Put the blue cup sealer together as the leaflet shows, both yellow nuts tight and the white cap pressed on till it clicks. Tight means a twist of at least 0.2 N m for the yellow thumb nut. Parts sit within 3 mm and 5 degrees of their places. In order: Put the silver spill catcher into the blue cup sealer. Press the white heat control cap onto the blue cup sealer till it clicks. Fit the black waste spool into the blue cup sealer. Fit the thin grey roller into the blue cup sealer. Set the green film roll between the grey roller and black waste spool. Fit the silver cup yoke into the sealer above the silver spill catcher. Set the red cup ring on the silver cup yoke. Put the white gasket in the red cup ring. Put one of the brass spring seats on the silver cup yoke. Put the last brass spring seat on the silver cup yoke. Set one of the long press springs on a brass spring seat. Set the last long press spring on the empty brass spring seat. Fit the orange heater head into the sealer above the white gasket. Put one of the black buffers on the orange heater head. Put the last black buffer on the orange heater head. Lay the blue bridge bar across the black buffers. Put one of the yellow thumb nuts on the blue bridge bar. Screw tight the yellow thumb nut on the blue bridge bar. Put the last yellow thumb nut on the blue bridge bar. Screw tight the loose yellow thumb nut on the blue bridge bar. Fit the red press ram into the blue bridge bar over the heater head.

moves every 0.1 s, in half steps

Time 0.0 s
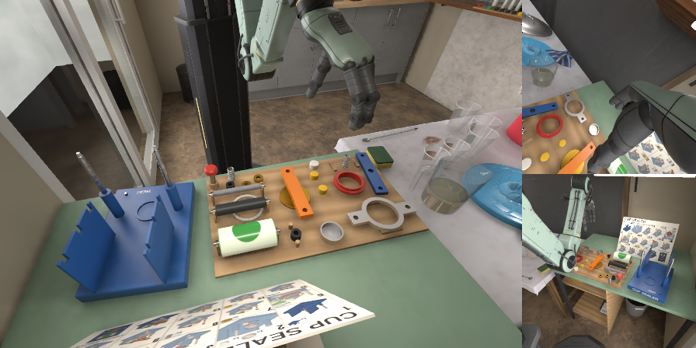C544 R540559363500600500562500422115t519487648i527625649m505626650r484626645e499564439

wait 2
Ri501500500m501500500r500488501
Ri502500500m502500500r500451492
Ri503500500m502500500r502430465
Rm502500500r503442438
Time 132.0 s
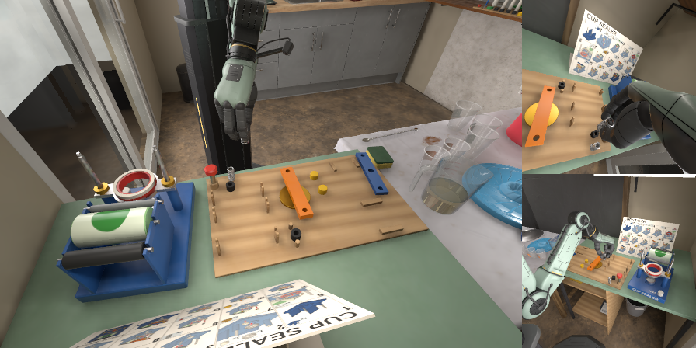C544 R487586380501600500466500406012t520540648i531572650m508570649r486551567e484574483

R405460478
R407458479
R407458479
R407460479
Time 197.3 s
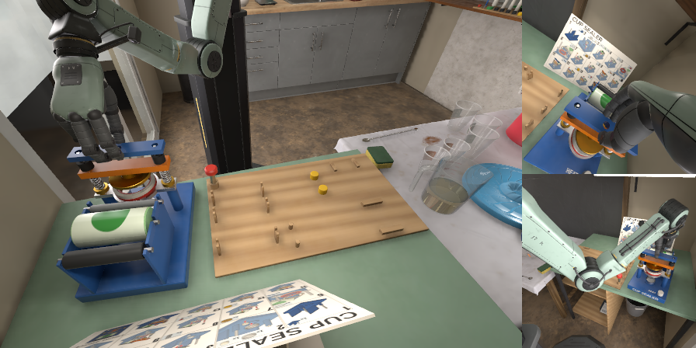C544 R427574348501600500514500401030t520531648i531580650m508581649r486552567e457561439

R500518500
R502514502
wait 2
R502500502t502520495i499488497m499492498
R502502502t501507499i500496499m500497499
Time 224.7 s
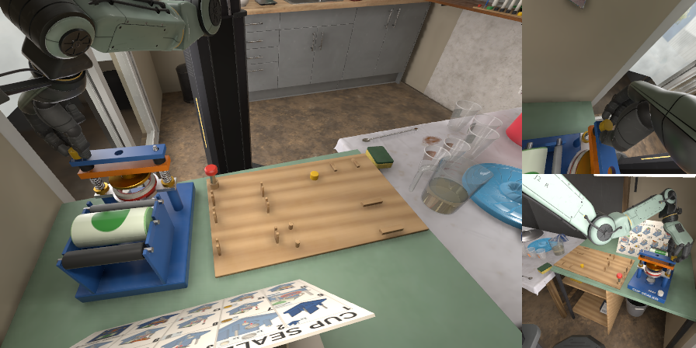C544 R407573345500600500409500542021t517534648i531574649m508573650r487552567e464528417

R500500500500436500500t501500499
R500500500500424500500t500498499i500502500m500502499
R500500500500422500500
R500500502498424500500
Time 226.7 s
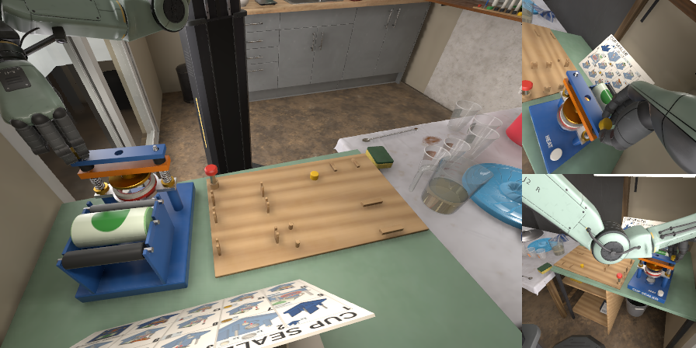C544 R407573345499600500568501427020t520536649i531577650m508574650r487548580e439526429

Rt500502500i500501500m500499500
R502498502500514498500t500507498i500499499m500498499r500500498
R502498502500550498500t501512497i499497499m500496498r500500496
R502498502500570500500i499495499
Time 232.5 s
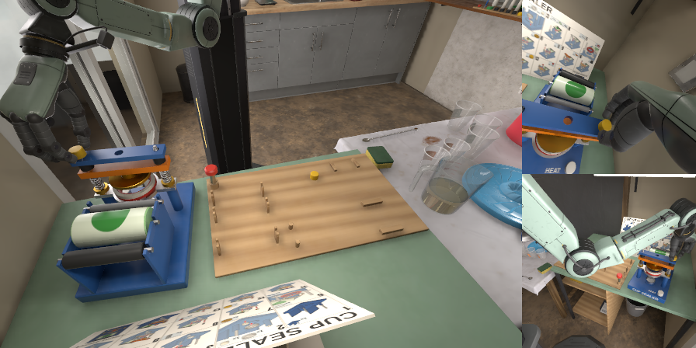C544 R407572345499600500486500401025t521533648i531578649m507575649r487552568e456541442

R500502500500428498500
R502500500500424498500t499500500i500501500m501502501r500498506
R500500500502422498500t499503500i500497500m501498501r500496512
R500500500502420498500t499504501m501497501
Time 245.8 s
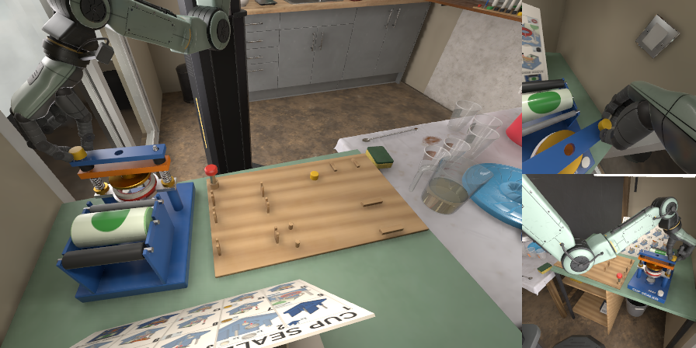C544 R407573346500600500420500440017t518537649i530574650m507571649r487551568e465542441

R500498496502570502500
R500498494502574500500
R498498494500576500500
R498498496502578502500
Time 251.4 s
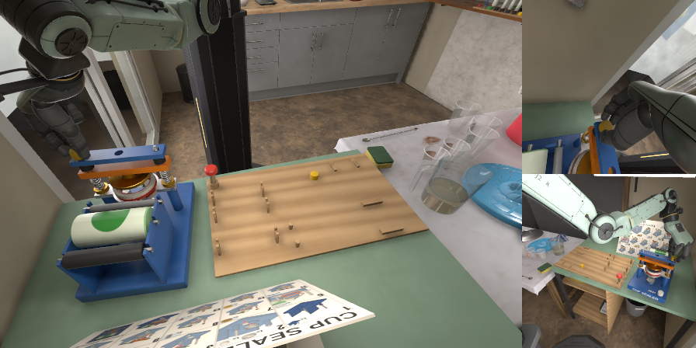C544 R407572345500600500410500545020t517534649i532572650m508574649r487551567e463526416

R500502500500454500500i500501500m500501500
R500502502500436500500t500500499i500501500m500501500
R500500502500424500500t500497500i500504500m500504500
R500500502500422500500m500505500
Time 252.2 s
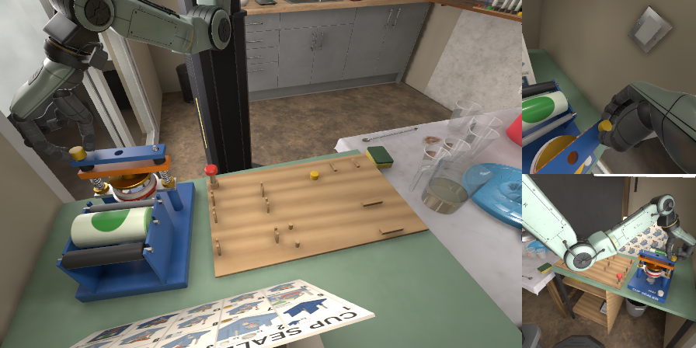C544 R407572345499600501419500442022t519533649i531573650m508575650r487548580e465542439

R500500500498442500500i500501500m500495500
Rm500495500
R500502500498508498500t500502500i500498500m500499500
R502502500500530498500t501514497i499492498m499495497r500500498
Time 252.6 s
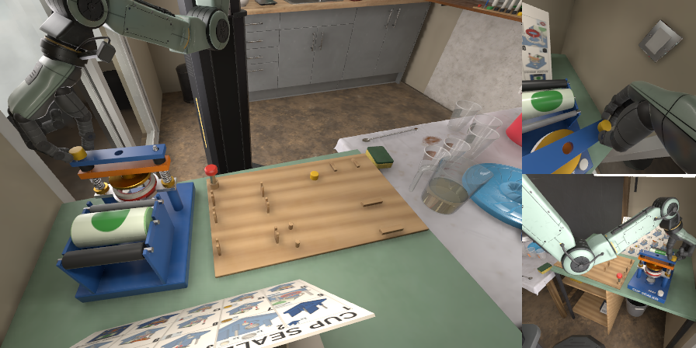C544 R407572345500600500426500432020t519533649i531573650m509572650r487548580e464543442

R502500500500536500500t502522493i498488496m499491495r500500496
R502500500500538500500t503525492i498488495m499489494
R500500500500538500500t504525492i498487496r500500496
R500500500500536500500t506526491i497487495m499488494r500500497
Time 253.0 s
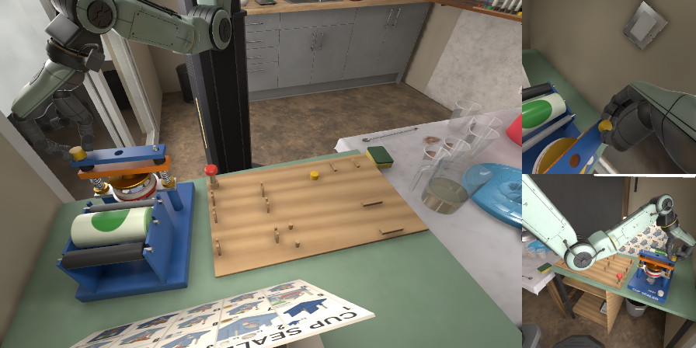C544 R407573345500600499410500456015t515536648i532570650m508571649r487548575e466542439

R500498500502536500500t508527490i497487495r500500497
R500500500502536500500t510528490i497486495m499487494r500501497
R500500500500536500500r500501497
R500498500500536500500r500501497
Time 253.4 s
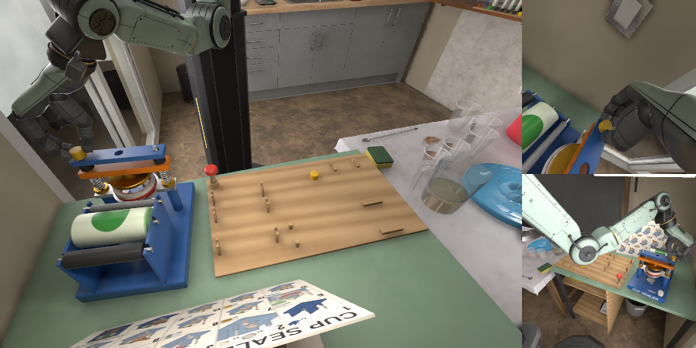C544 R407573345500600499402500479014t515537647i532570650m507571649r487549572e466539434

R500498500502536500500
R500500498502538500500t511527490r500501497
R498500498500538500500
R500498500500536500500
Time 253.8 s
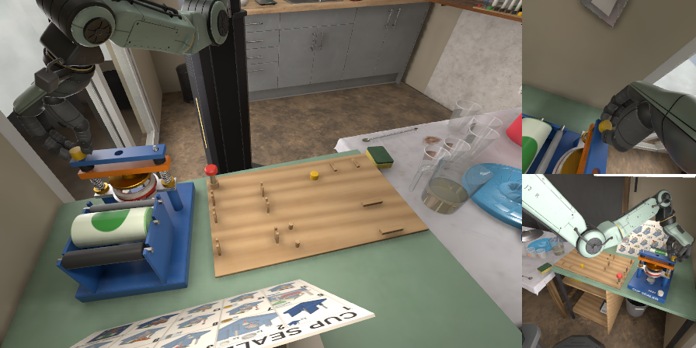C544 R407573346500600499401500510014t514537647i532570650m507570649r487550568e466535427

R500498500500536500500t513528490i496486494r500501499
R498500498502536500500
R498498498502538500500
R500498500500538498500
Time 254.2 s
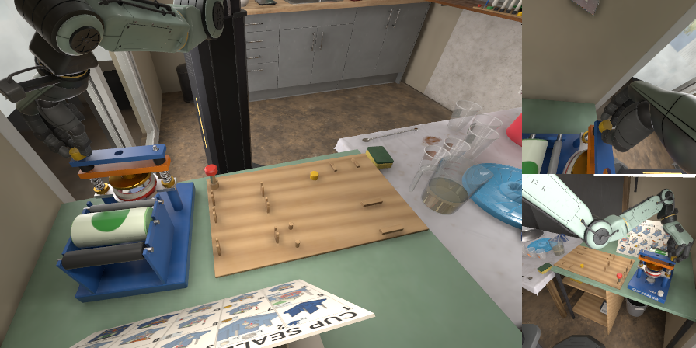C544 R407573345499600500406499534014t514537647i531570649m507571649r487551567e465530420

R498498500500536498500t514528490
R500498500500528500500
R500498502
hold
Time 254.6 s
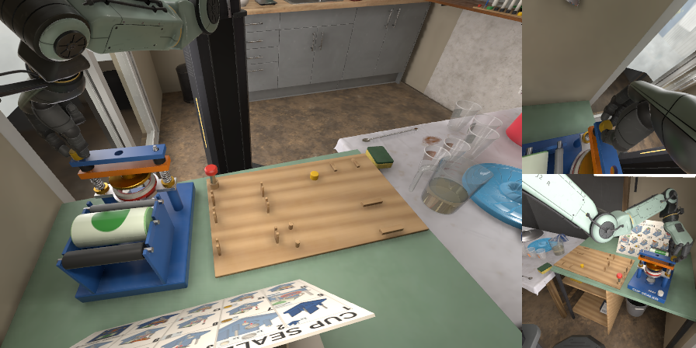C544 R407573345499600500414499551015t515537648i531570649m507571649r487551567e463526415

hold
R500500500500498500500t510520494i497490496m500490496
R500500500500492500500t503506499i499497499m500497499
R500498502500478500500t500499500i500501500m500501500
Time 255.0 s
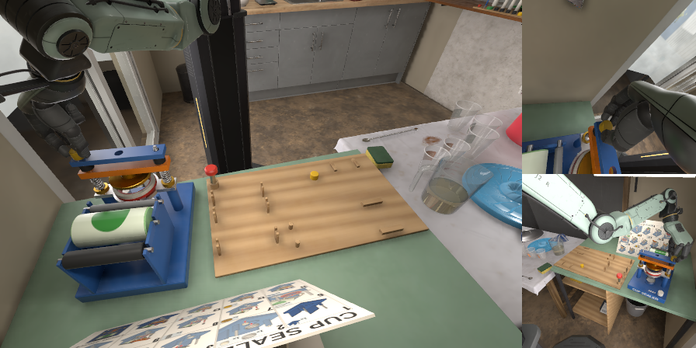C544 R407573345499600500412499548016t515536648i531570649m507572650r487551567e463526416

R500500502500462498500
R500500500500442500500i500501500m500501500
R500500500500426500500t500500499m500501500
R500500502500420500500t500498500i500503500m500503500
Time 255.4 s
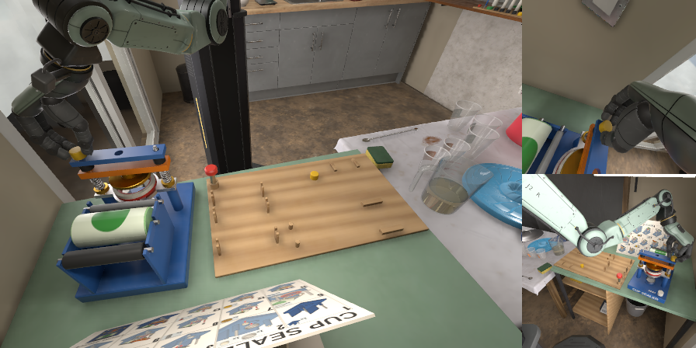C544 R407572345500600501400500499020t516533648i531572650m507574650r487551567e466535426

R500500502498420500500t504500501i500502500m502501500r500497509
R500502502498424500500t504499501i500496500m502496500r500497513
R500502500498426500500i500496500m501496500
R500500500498432500500i499498500m500495500
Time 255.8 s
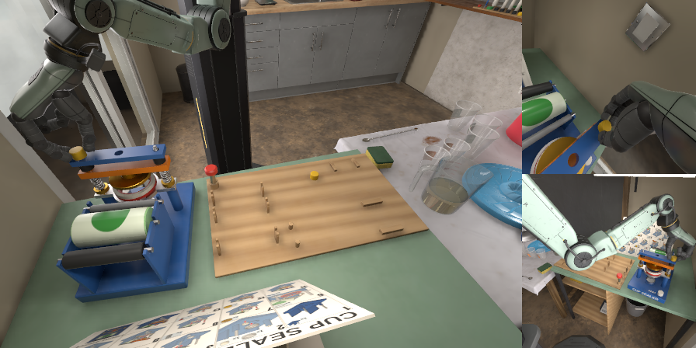C544 R407573345499600501413500450021t519532649i532572650m508572650r487548579e466541439

R502500500498440500500t500505499i499498499m500499499r500500501
R502500500498460500500t501517496i498493497m499495497r500500497
R502500500500496498500t502527492i498487496m499490495
R502500500500526498500t502529491i498485495m499488495r500500496
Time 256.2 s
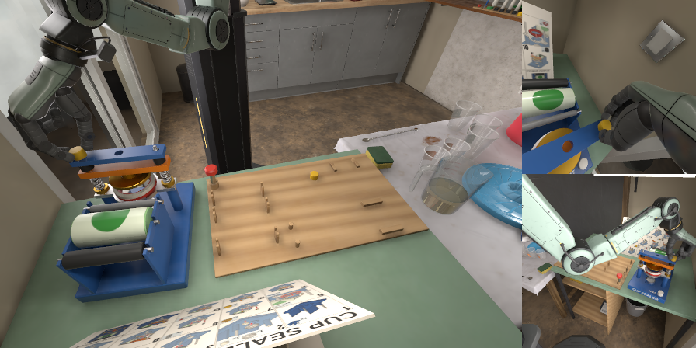C544 R407573346500600500428500431016t519536648i531572650m508570649r487548577e464543442

R502500498498536500500t502521494i498487496m500491497r500500496
R500500498500536500500t504524492i497487495m500490495
R500500500500536500500t506527491i497486495m500488494r500500497
R500500500500538500500t507529490m499487494r500501497
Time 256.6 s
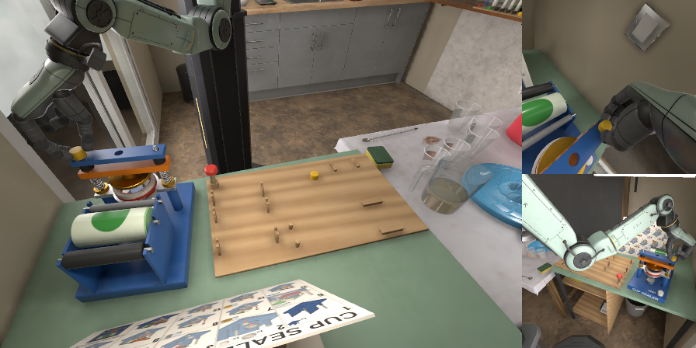C544 R407573345500600499411500454015t515536648i531570650m509571649r487548573e466542439

R500500500500538500500r500501497
R500500500502536500500t510529490m499486493r500501497
R500500500502536500500t512528490r500501497
R500500500500538500500
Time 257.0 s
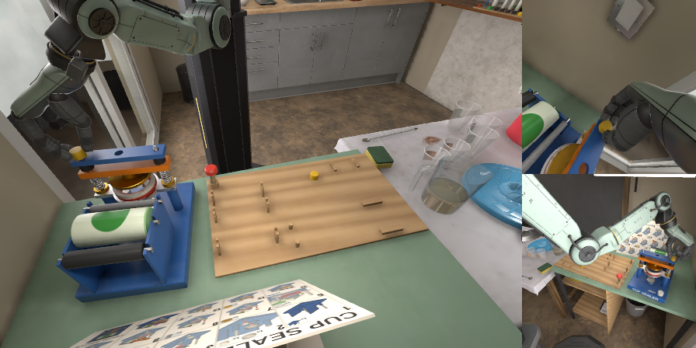C544 R407573345500600500402500480014t512537647i532569649m509571649r487550569e466539434

R500500500500538500500t515528490m498485493r500501498
R500500500502536500500
R500500500502536500500t517528490i496488495r500501499
R500500500500538500500
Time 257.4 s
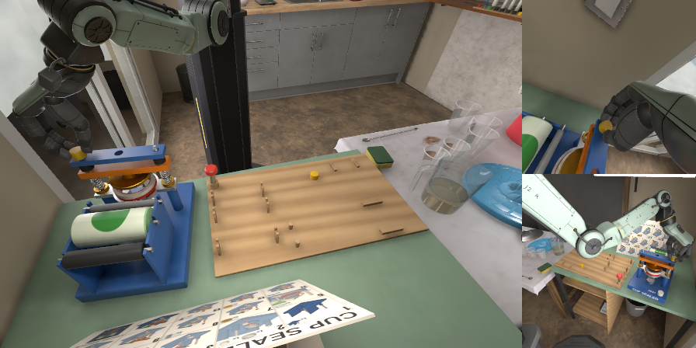C544 R407573345499600500400499507013t511537647i531569649m507571649r487551567e466536428

R500498500500538500500t518528490
R500500502502538500500
R500500502502538498500
R500500504502538498500
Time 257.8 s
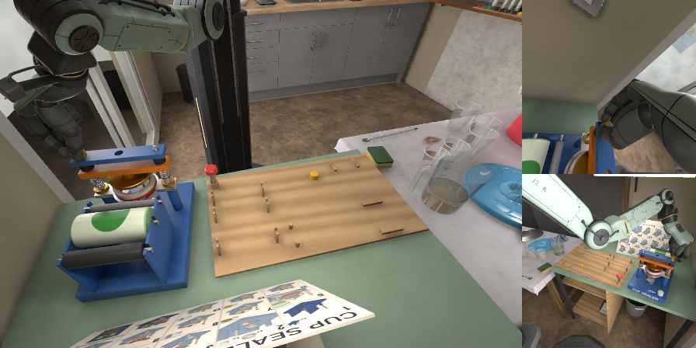C544 R407573344499600499406500535006t531544646i530566648m507572650r487551567e465530420

R502500506502538498500t499523492m500482492
R506498508500532498500t491517493i499490496m501484493
R510500506500516500500
Rt490514495
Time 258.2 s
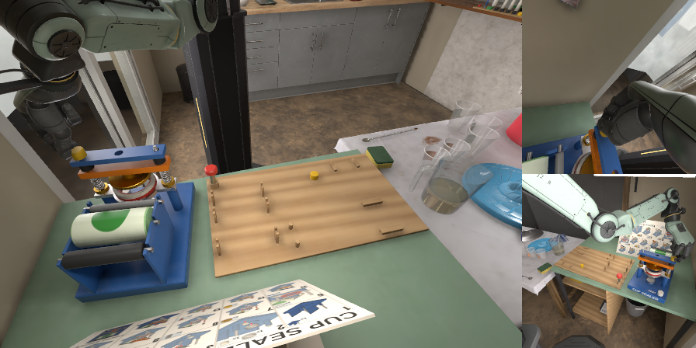C544 R406572345499600499414499552000t534552643i531565648m509570650r487551567e463525414

R512502504i498489496m498485493
Rt490515494i497488496m498484493
R502498502500500500500
Rt490515494m499483493
Rt491516494i498487495
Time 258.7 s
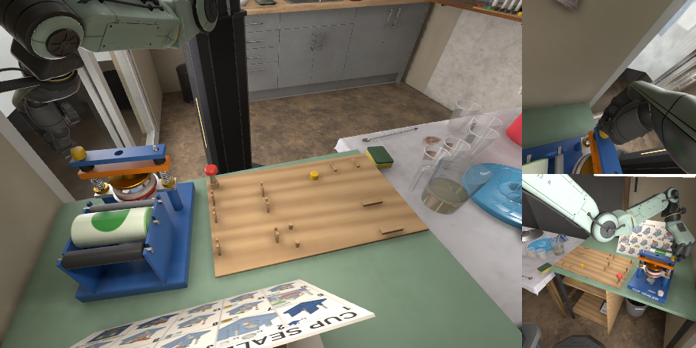C544 R405572345498600499415499552000t532553644i530565649m508568650r487551567e463525414

R508502500i498486495
Rt491516493i498485495m499484492
R502500500500500500500t491517493m499483492
hold
Rt492517492i496485494
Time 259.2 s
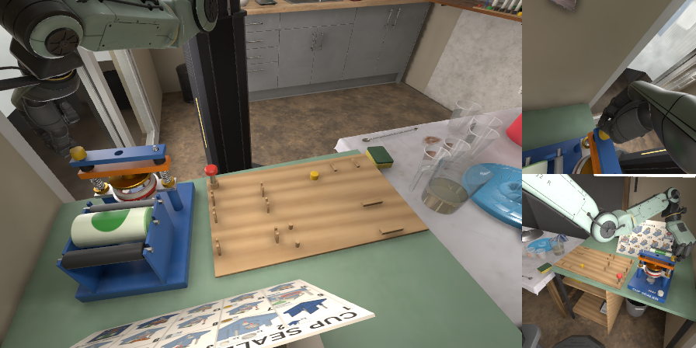C544 R405571345498600499415499553000t532553645i531565650m507565650r487551567e462525414

Rm500485492
Rt493516491i497486494
R512504498502496498500t495510494i498491496m499489494r500500502
R520506499502490496500t492495500i500504500m499501498r500498506
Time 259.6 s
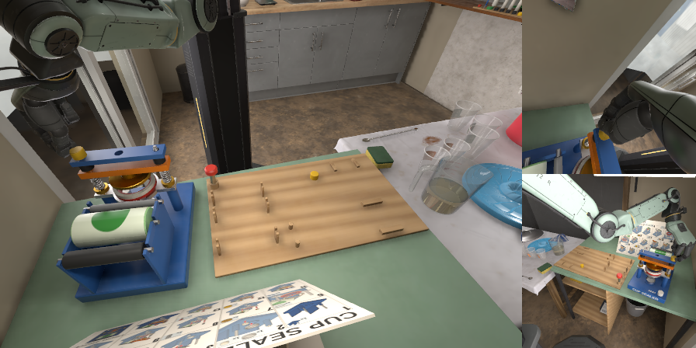C544 R405572345498600499415498552000t532553644i530565650m509565650r487551568e462525414

R520508499502478496500t489480503i501515502m500512500r500499506
R518506501502464496500t489474505i501516502m500514500r500497509
R516506503502444498500t486471506i501512500m500513500r500499507
R510508506502426500500t485477504i500504499m500505500r500499505
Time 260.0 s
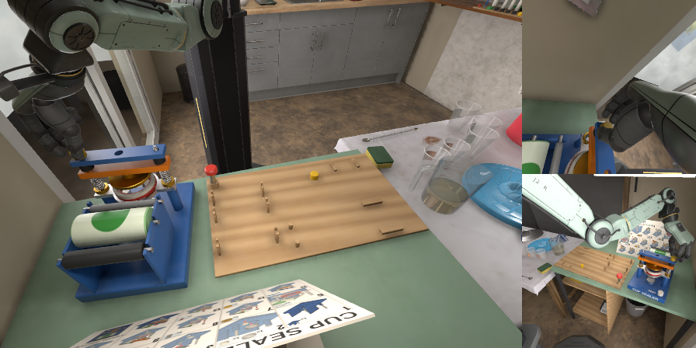C544 R408572345500600500404500528029t523532648i531581652m508579650r487548578e465531421

R500502504500418500500t493494501
R496500502500418500500t500504500i500499500
R498500500498422500500t503509500i500495500m500498501
R500500500498424500500i500493500m500495501
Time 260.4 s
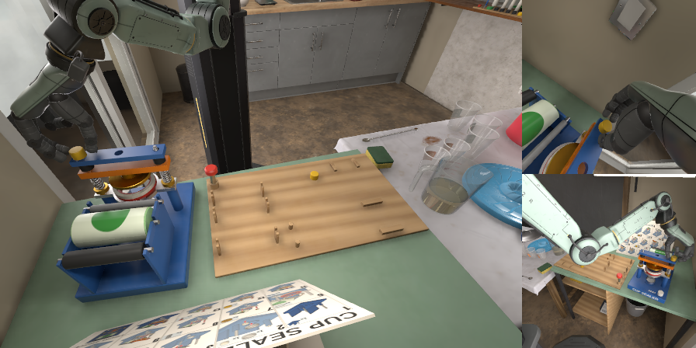C544 R407573345500600501405500468032t518529649i531580651m509580650r487548579e466540435

R502498500498426500500t501504500i500492499m500495500
R500498500498434500500t501504500i500493499m500494499
R498498500498450500500t500504500i500493500m500494500
R500498500498484500500t500504500i500499500m500495500
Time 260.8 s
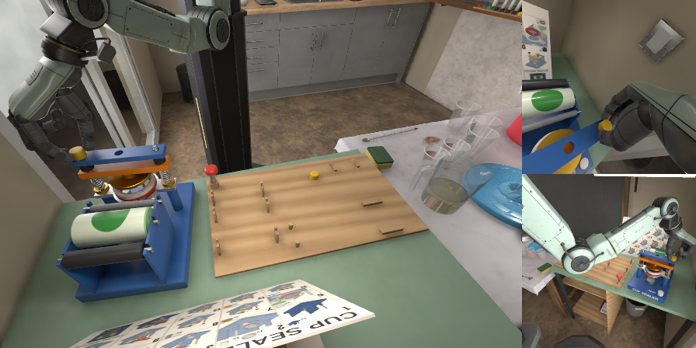C544 R407573345499600501428500430021t519534649i531573650m509574650r487548579e464543442

R500500500498518500500t500499500m500498500
R502500500500534500500t501512497i498493497m499496497r500500499
R502500500500536500500t502523493i498487496m499491495r500500496
R500500500500536500500t504532489i497483494m499486493
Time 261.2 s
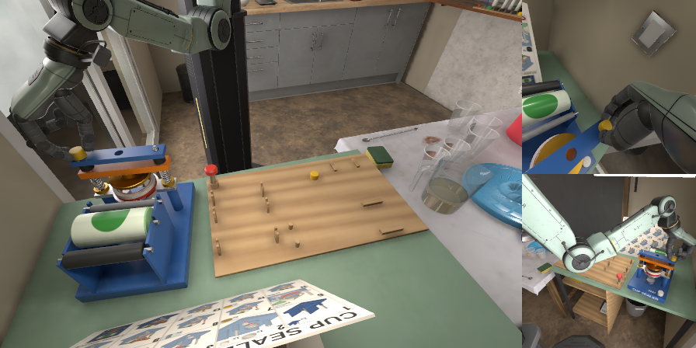C544 R407573345500600500418500443017t518536648i531571650m508572650r487548578e465542440

R500498500500536500500t505530489r500500496
R500500500500536500500t507530489i497484494m499486493r500500497
R500500502500536500500m499485493r500500497
R500498502502536502500t510530489r500501497
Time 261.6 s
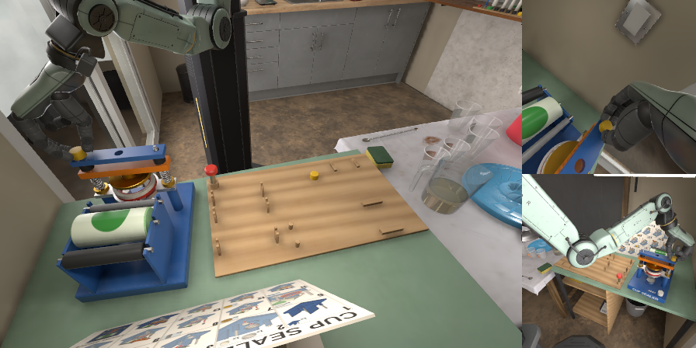C544 R408573345500600499405500468015t514537648i532569650m509572649r487548573e466540436

R500498500502536500500
R500498500500536500500t513529490r500501497
R500498502500536500500
R500498502500538500500t515530490i496487495m498483493r500501497
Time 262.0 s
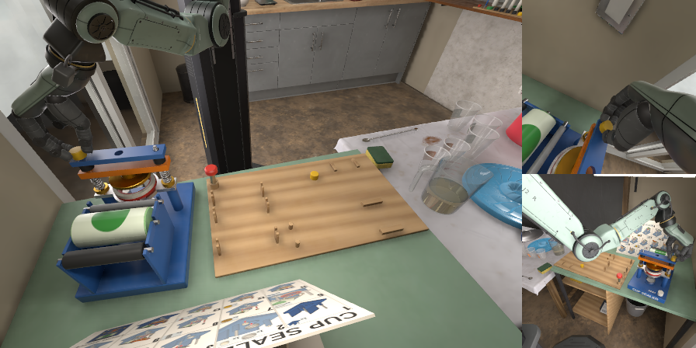C544 R407573345500600499400500495014t512537648i532567649m509573650r487550570e466537430

R500498502502538500500
R500498502502538500500t517530489m498483492r500502498
R500500502500538500500
R500500502500538500500t519530489
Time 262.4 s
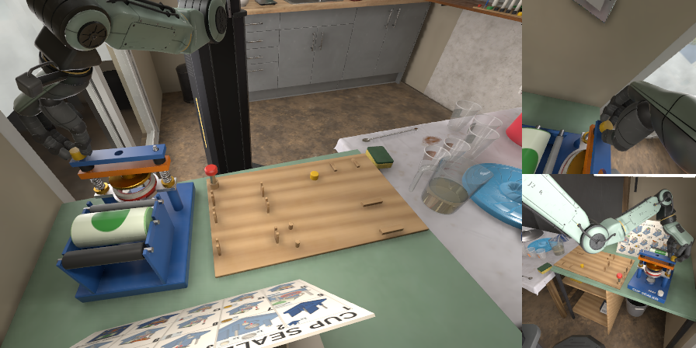C544 R407573345499600499403499523014t514537648i532567649m508573650r487552567e465532423

R500500504502538498500
R500500506502538498500t508528489m498481491
R504498508502534498500t495518493m498480490
R510498508500520498500t491516494i498489496m499484494
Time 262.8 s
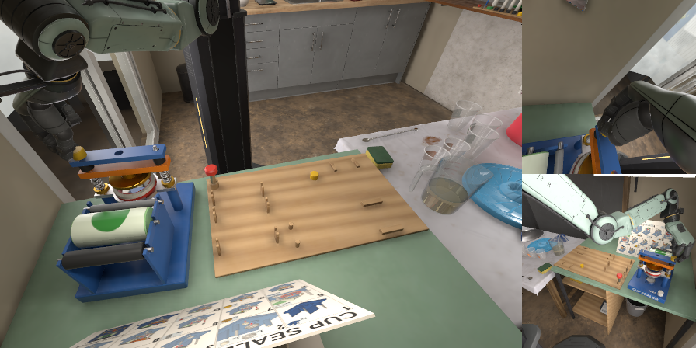C544 R406573345499600500413499549000t533550644i530564648m507570649r487552567e463526415

hold
hold
Rt491518492i497488495m500483492
R510502506502500498500t495517493m500483492
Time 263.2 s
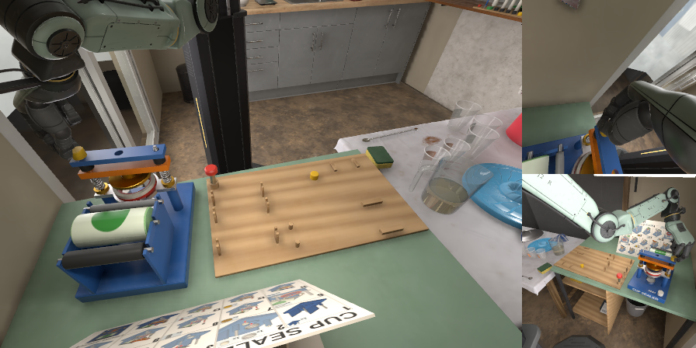C544 R406572345499600499414500551000t532550645i531564649m508571650r487552567e463525414

Rt494509497i498494498m500489495r500499503
Rt491493502i500506500m500501498r500497507
Rt490482504i501512501m500508499r500498507
Rt489480504i501512500m500509499r500499507
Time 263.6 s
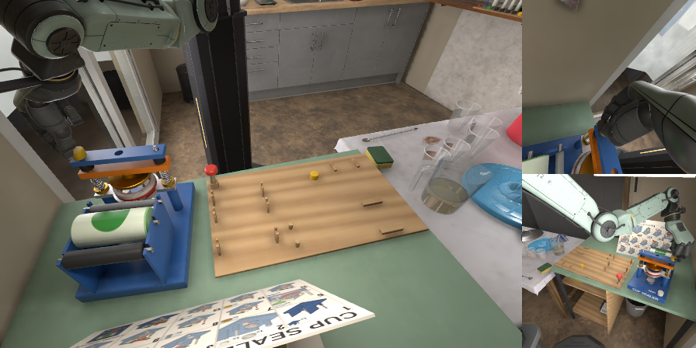C544 R407572345499600499414500552010t531545646i531572650m509576649r487549574e463525414

Rt486478504i500510501m500508500r500499506
Rt486486501m500503500r500499505
Rt494497500
Rt500503500i500501500m500499500
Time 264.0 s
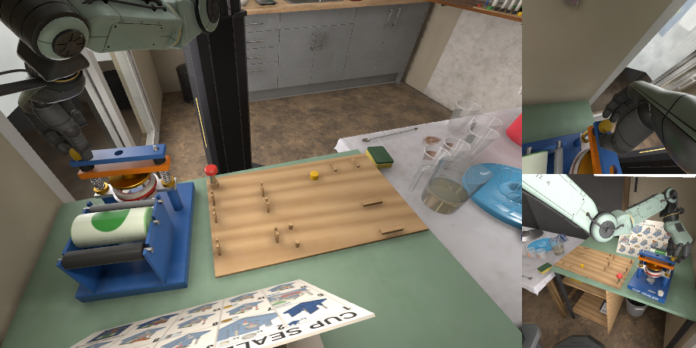C544 R408572345500600500414500551033t516528649i530579650m509581649r487548580e463525414

Rt503505500
hold
Rt501502500
hold
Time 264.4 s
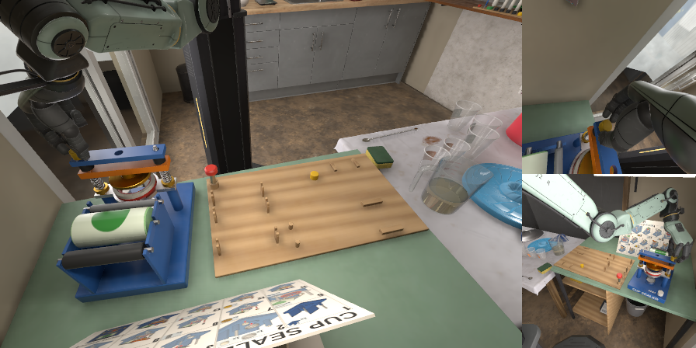C544 R408572345500600500414500551028t519532649i530580650m508580649r487548580e463525414

R500500500500488500500
R500500500500466500500
R500500500500452500500
R500500502500446500500
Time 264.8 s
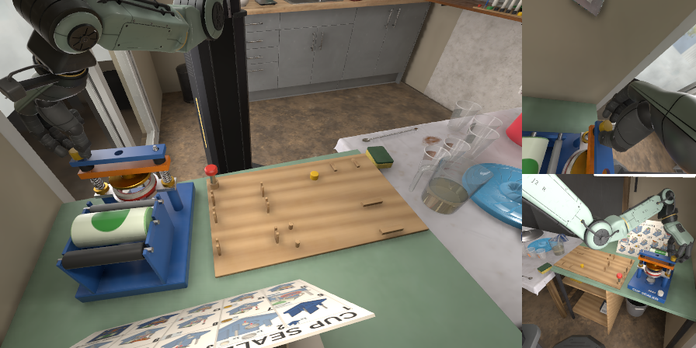C544 R407572345500600501403500526028t519533649i530580650m508580649r487548580e465530420

R500500502500444500500
R500502500498444500500
R500502500498446500500
R500500500498448500500
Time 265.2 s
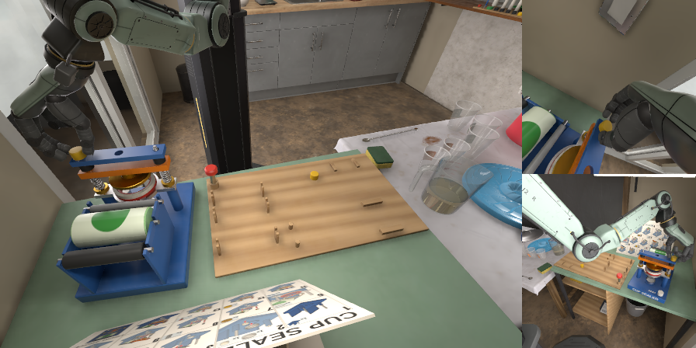C544 R407573345500600501401500483028t519533649i530580650m508580649r487548580e466538431

R500500502498460500500
R502500502500482500500
R500500500500496500500
hold
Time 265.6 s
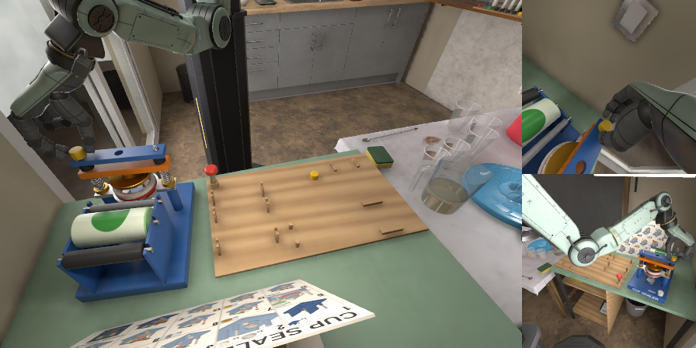C544 R407572345500600500405500470028t519532649i530580650m508580649r487548580e466540435

Rt500504500i500496500m500497500
Rt500505500i500495500m500496500
Rt501500500i500495500m500496500
Rt500499500i500494500m500496501
